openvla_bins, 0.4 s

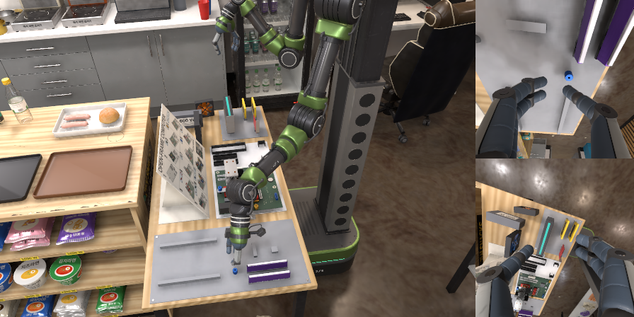R -51 -505 1689, 4 75 65, 86 -36 36, 65, tips 0 -42 145, 12 40 146, -12 40 146. L -14 315 1182, -15 76 63, 12 65 -75, 24, tips 0 21 146, 12 -20 147, -12 -20 146. Base. Camera 1068, -4 -75 -65

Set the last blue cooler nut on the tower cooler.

128 128 128 128 128 128 132 128 128 128 128 128 128 128 128 128 131 143 125 126 126 132 49 128 128 128 128 128 128 128 128 128 128 128 128
